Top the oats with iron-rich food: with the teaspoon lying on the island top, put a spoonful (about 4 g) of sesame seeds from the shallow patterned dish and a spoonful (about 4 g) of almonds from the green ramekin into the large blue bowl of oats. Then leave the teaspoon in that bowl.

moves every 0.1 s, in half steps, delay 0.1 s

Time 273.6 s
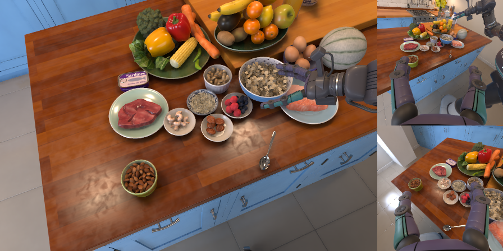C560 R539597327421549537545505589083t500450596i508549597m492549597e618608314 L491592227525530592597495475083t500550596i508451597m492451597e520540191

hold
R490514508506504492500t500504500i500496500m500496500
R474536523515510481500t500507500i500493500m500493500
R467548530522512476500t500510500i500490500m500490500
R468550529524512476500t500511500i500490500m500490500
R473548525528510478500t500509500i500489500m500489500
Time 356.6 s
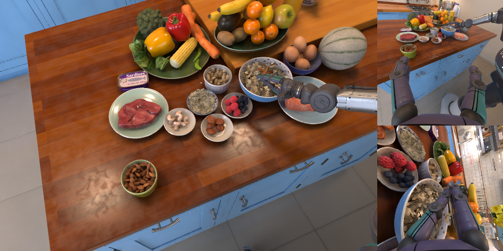C560 R550648370424532557493409542000t500511596i508517604m492517604e621608315 L491617227525530592597495475083t500550596i508451597m492451597e520565191

R502498501500500500500t501531466i499461484m499461484
Rt501531466i499461484m499461484
Rt501531466i499461484m499461484
R500502500t501531466i499461484m499461484
R502514501503498492500t501531466i499461484m499461484
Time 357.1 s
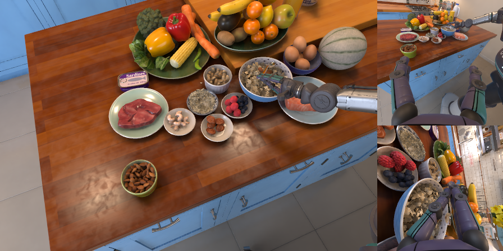C560 R550648370424532557493409542000t500511596i508517604m492517604e621609315 L491617227525530592597495475083t500550596i508451597m492451597e520565191

R505526503504496483500t501531466i499461484m499461484
R505528503505496482500t501531466i499461484m499461484
R505524503503496485500t501531466i499461484m499461484
R504518501502496487500t501531466i499461484m499461484
R504514501504498488500t501531466i499461484m499461484
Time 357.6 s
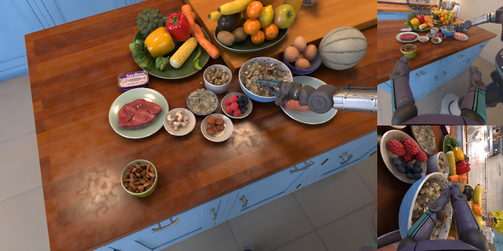C560 R551654371427541555478410538000t500511596i508517604m492517604e619608316 L491617227525530592597495475083t500550596i508451597m492451597e520565191

R502508501501498491500t501531466i499461484m499461484
R500502500t501531466i499461484m499461484
Rt501531466i499461484m499461484
Rt501531466i499461484m499461484
Rt501531466i499461484m499461484
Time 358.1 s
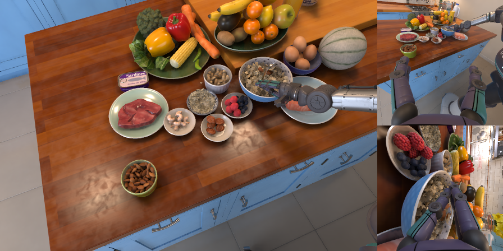C560 R552656371428543555475411537000t500511596i508517604m492517604e618608317 L491617227525530592597495475083t500550596i508451597m492451597e520565191

Rt501531466i499461484m499461484
Rt501531466i499461484m499461484
Rt501531466i499461484m499461484
Rt501531466i499461484m499461484
Rt501531466i499461484m499461484
Rt501531466i499461484m499461484
Rt501531466i499461484m499461484
Rt501531466i499461484m499461484
Rt501531466i499461484m499461484
Rt501531466i499461484m499461484
Rt501531466i499461484m499461484
Rt501531466i499461484m499461484
Rt501531466i499461484m499461484
Rt501531466i499461484m499461484
Rt501531466i499461484m499461484
Rt501531466i499461484m499461484
Rt501531466i499461484m499461484
Rt501531466i499461484m499461484
Rt501531466i499461484m499461484
Rt501531466i499461484m499461484
Rt501531466i499461484m499461484
Rt501531466i499461484m499461484
Rt501531466i499461484m499461484
Rt501531466i499461484m499461484
Rt501531466i499461484m499461484
Rt501531466i499461484m499461484
Rt501531466i499461484m499461484
Rt501531466i499461484m499461484
Rt501531466i499461484m499461484
Rt501531466i499461484m499461484
Rt501531466i499461484m499461484
Rt501531466i499461484m499461484
Rt501531466i499461484m499461484
Rt501531466i499461484m499461484
Rt501531466i499461484m499461484
Rt501531466i499461484m499461484
Rt501531466i499461484m499461484
Rt501531466i499461484m499461484
Rt501531466i499461484m499461484
Rt501531466i499461484m499461484
Rt501531466i499461484m499461484
Rt501531466i499461484m499461484
Rt501531466i499461484m499461484
Rt501531466i499461484m499461484
Rt501531466i499461484m499461484
Rt501531466i499461484m499461484
Rt501531466i499461484m499461484
Rt501531466i499461484m499461484
Rt501531466i499461484m499461484
Rt501531466i499461484m499461484
Rt501531466i499461484m499461484
Rt501531466i499461484m499461484
Rt501531466i499461484m499461484
Rt501531466i499461484m499461484
Rt501531466i499461484m499461484
Rt501531466i499461484m499461484
Rt501531466i499461484m499461484
Rt501531466i499461484m499461484
Rt501531466i499461484m499461484
Rt501531466i499461484m499461484
Rt501531466i499461484m499461484
Rt501531466i499461484m499461484
Rt501531466i499461484m499461484
Rt501531466i499461484m499461484
Rt501531466i499461484m499461484
Rt501531466i499461484m499461484
Rt501531466i499461484m499461484
Rt501531466i499461484m499461484
Rt501531466i499461484m499461484
Rt501531466i499461484m499461484
Rt501531466i499461484m499461484
Rt501531466i499461484m499461484
Rt501531466i499461484m499461484
Rt501531466i499461484m499461484
Rt501531466i499461484m499461484
Rt501531466i499461484m499461484
Rt501531466i499461484m499461484
Rt501531466i499461484m499461484
Rt501531466i499461484m499461484
Rt501531466i499461484m499461484
Rt501531466i499461484m499461484
Rt501531466i499461484m499461484
Rt501531466i499461484m499461484
Rt501531466i499461484m499461484
Rt501531466i499461484m499461484
Rt501522481i499481496m500481496
Rt500503498i500513500m500513500
Rt500483505i500518499m500518499
Ri500517497m500517498
Rt500484505
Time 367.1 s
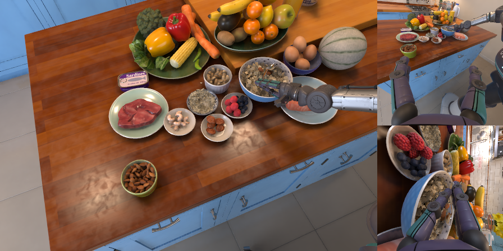C560 R552656371428543555475411537010t500507598i508529604m492527604e618608317 L491617227525530592597495475083t500550596i508451597m492451597e520565191

Ri500511497m500511497
Ri500511497m500511496
Ri500511497m500511496
Ri500511496m500511496
Ri500511496m500511496
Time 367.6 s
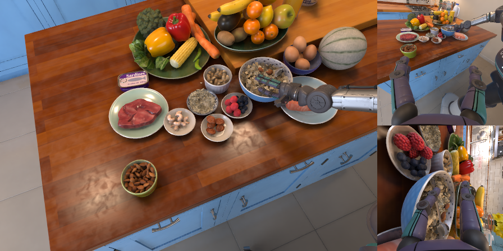C560 R552656371428543555475411537034t500495601i508540601m492540601e618608317 L491617227525530592597495475083t500550596i508451597m492451597e520565191

Rm500510496
Ri500507497
R500500500i500503498m500503498
hold
R501498498i500501499m500502499
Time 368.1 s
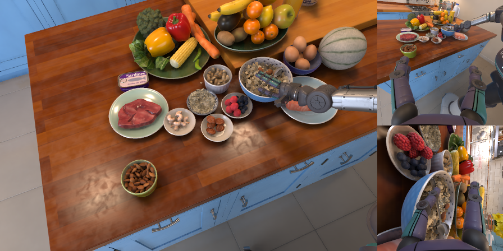C560 R552656371428543555475411537042t500495601i508549598m492548598e618608317 L491617227525530592597495475083t500550596i508451597m492451597e520565191

R510494492i500503498
R520488485m500504498
R523482482m500503498
R523478482
R526466479
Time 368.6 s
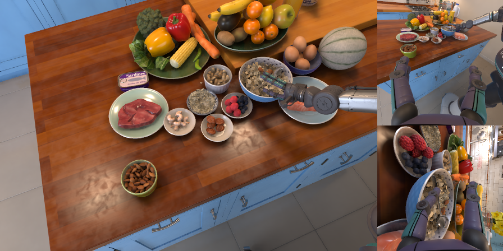C560 R556653368428543555475411537041t500495601i508547599m492548598e622604313 L492617227525530592597495475083t500550596i508451597m492451597e520565191

R530450477
R533436474
R534426472
R535418474
R533422474
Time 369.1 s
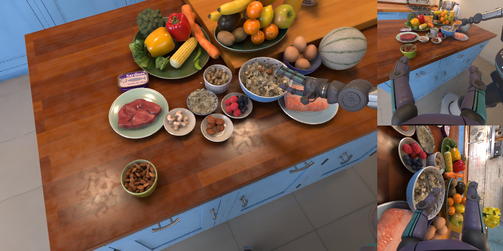C560 R564637362428543555474411537041t500495601i508547599m492547599e632597300 L491617227525530592597495475083t500550596i508451597m492451597e520565191

R519454484
R506486495
hold
hold
hold
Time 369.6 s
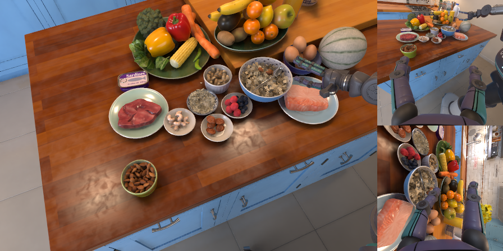C560 R568629359428543555475411537042t500495601i508548598m492547599e635596295 L491617227525530592597495475083t500550596i508451597m492451597e520565191

hold
hold
hold
hold
hold
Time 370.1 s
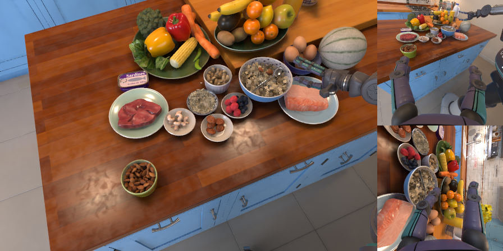C560 R568629359428543555475411537042t500495601i508548598m492548598e635596295 L492617227525530592597495475083t500550596i508451597m492451597e520565191

hold
hold
hold
hold
hold
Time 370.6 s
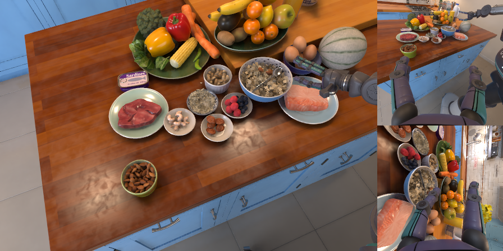C560 R568629359428543555475411537042t500495601i508548598m492548598e635596295 L492617227525530592597495475083t500550596i508451597m492451597e520565191

hold
hold
R500498500
Ri500502499
hold
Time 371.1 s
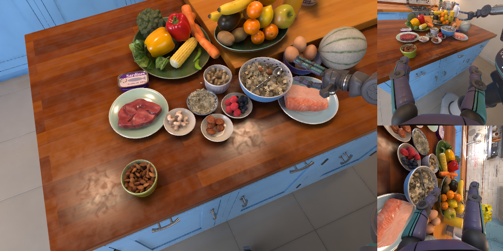C560 R568629359428543555475411537043t500495601i508549598m492548598e635596295 L491617227525530592597495475083t500550596i508451597m492451597e520565191

hold
hold
hold
hold
hold
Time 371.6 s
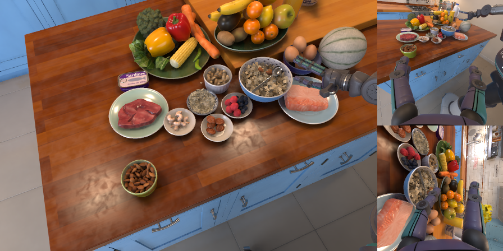C560 R568629359428543555475411537043t500495601i508549598m492549598e635596295 L491617227525530592597495475083t500550596i508451597m492451597e520565191

hold
Ri500501499
Rm500501499
hold
Ri500503498
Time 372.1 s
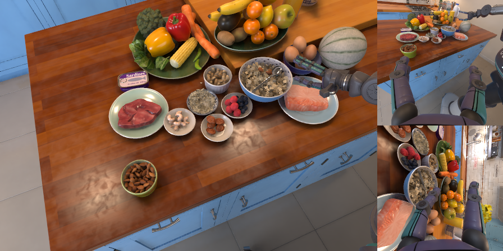C560 R568629359428543555475411537042t500495601i508547598m492549598e635596295 L491617227525530592597495475083t500550596i508451597m492451597e520565191

Rm500503498
hold
hold
hold
hold
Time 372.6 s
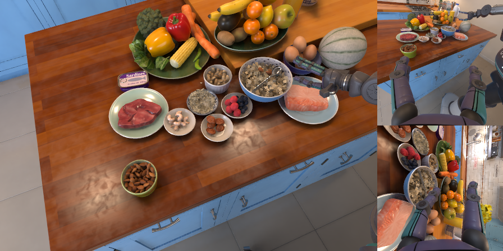C560 R568629359428543555475411537041t500495601i508547599m492547599e635596295 L491617227525530592597495475083t500550596i508451597m492451597e520565191

hold
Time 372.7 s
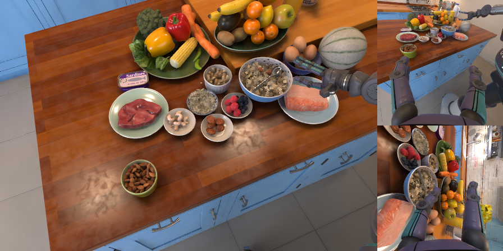C560 R568629359428543555475411537041t500495601i508547599m492547599e635596295 L491617227525530592597495475083t500550596i508451597m492451597e520565191

hold
hold
hold
hold
hold
hold
hold
hold
hold
hold
hold
hold
hold
hold
hold
hold
hold
hold
hold
hold
Ri500502499
Rm500502499
hold
hold
hold
hold
hold
hold
hold
Ri500501499m500501499
hold
hold
Ri500503498m500503498
done
